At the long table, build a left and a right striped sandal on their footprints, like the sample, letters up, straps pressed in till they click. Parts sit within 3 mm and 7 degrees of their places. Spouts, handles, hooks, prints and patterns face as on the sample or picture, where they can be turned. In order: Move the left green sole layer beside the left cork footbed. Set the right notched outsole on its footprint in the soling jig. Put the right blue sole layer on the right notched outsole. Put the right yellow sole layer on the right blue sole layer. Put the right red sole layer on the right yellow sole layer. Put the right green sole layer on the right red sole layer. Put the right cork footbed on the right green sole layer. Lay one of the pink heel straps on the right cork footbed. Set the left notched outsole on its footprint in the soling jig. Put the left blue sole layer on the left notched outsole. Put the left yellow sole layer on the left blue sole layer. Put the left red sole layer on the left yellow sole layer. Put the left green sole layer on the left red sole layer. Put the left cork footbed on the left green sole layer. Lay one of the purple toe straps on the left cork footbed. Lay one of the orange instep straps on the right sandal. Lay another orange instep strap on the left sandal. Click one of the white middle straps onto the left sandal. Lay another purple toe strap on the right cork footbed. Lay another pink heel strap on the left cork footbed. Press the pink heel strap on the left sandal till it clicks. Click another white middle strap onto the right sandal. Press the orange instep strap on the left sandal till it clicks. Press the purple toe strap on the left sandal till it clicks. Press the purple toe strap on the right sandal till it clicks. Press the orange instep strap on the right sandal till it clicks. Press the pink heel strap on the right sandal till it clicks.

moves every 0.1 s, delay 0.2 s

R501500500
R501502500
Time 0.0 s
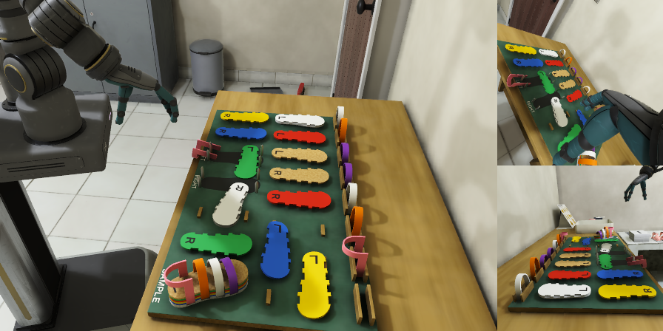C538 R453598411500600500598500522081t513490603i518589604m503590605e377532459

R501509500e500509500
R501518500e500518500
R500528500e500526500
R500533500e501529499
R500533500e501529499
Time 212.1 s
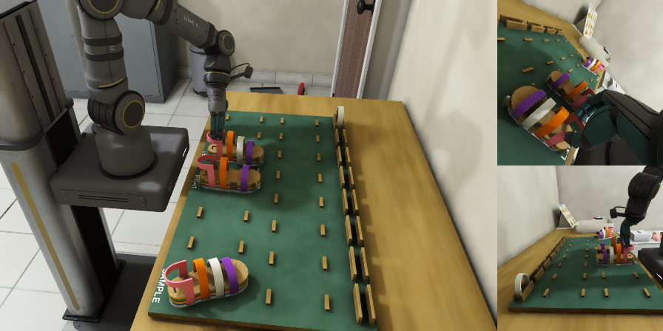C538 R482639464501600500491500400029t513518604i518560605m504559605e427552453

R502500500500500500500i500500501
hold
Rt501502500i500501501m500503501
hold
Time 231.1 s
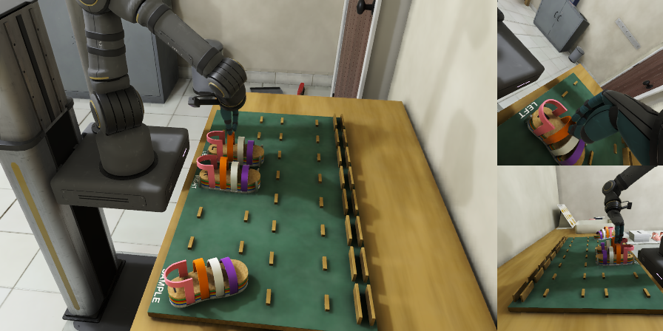C538 R489636463500600500508500600007t513530604i518548605m504549605e425553461

R500510501
R500513501
R500514500
R500513500t500504499i500499500m500499500
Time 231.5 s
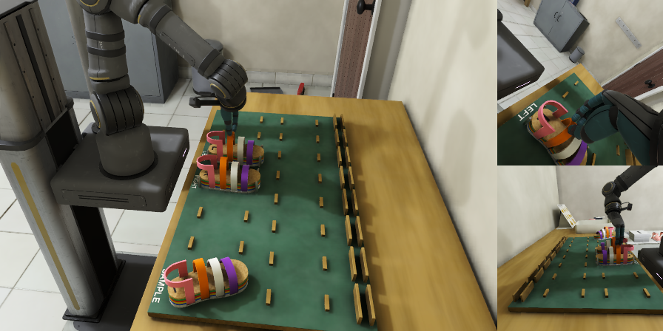C538 R489638464500600500508500600007t513529604i518548605m504549605e426553460

Rt500507498i500497499m500498500
R501500499
hold
hold
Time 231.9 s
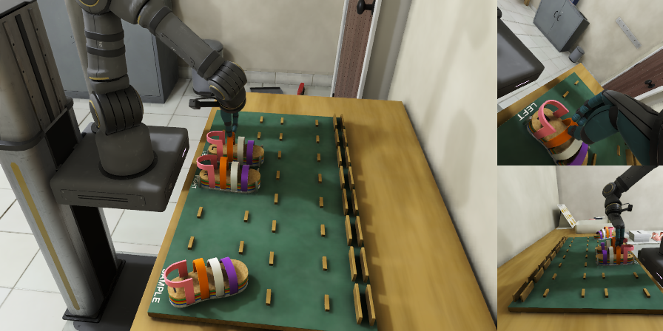C538 R489638464500600499508500600008t513529604i518548605m503550604e426553460

hold
R501501500
R501500500
R503499500
R506497499
R514496498
R525496496
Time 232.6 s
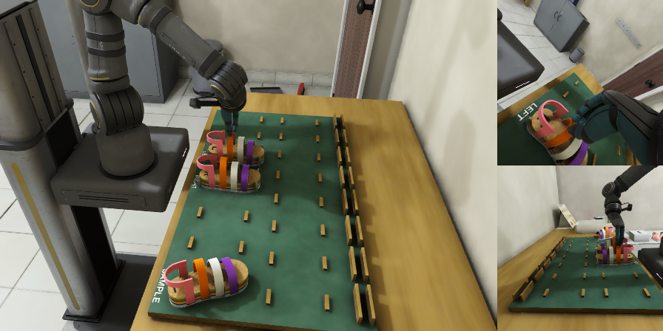C538 R489638464500600499508501600006t513530604i518548605m503550605e426553460

R532501495501499500500
R534510495t500503499i500498499m500499499
R528515496t501503499m500498499
R518517497t500494503i500503502m500501501
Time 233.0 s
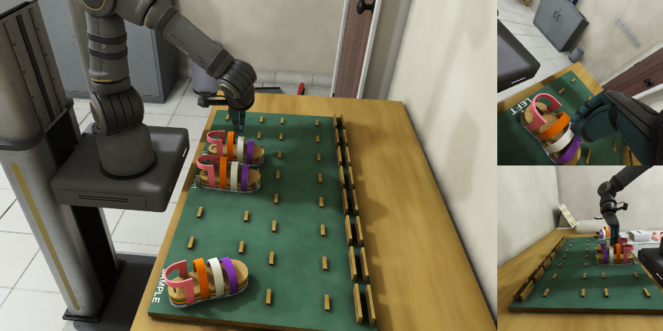C538 R495637463500600500508500600000t513535602i518546604m504548605e430553455

R509516499t500494502i500504502
R503515499
R501515499
R500515499
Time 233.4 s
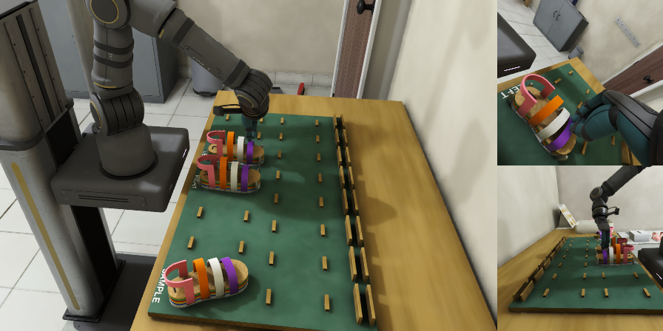C538 R502642462500600500507500600005t513531604i518548605m504549605e438555445

R500514499
hold
R500513499t500499501
Rt500502500i500497499
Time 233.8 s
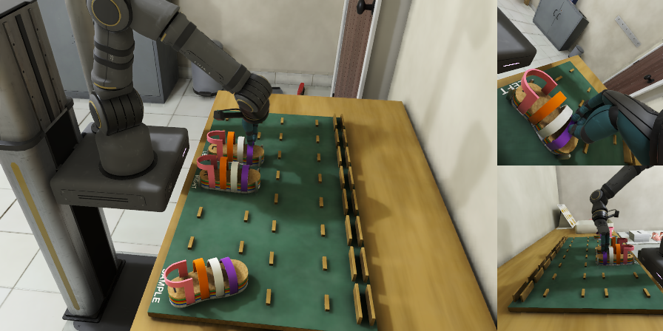C538 R502644462500600500507500600006t513530604i518549606m504549605e439555444

R502501500t500506498i500494498m500499499
Rt501511497i499491497m500497499
hold
hold
